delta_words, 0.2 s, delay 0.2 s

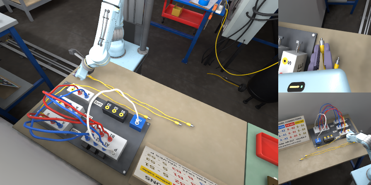R -282 612 526, -73 68 -1, 6 8 100, 12. Camera 665, 8 82 56, 100 -9 0

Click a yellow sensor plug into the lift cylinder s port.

R left 5 up 22 near 19 tipnear 9 cw 9 tipright 12 close 5
